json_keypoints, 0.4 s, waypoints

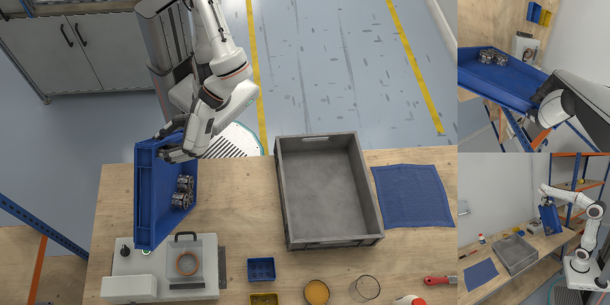R 317 -425 415, -69 -60 -41, 71 -45 -54, 0, tips 23 51 175, 31 71 178, 6 71 176, -18 71 173, -37 77 155. Camera 811 -653 1246, -35 35 -87, 74 67 -3
{"arm": {"points": [399.6, -353.7, 464.4, 309.8, -420.9, 420.4, 324.0, -429.8, 409.6], "thumb": [22.5, 50.9, 175.2], "index": [30.5, 70.6, 178.1], "middle": [5.9, 71.1, 176.3], "ring": [-18.0, 71.3, 173.3], "little": [-37.4, 76.7, 155.1]}}

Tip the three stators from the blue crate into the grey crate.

{"arm": {"points": [447.7, -268.1, 503.8, 371.5, -352.1, 463.4, 386.8, -358.3, 452.2], "thumb": [26.5, 82.8, 162.2], "index": [27.5, 46.6, 167.2], "middle": [6.3, 65.4, 173.3], "ring": [-16.9, 65.2, 170.3], "little": [-38.1, 74.9, 154.3]}}
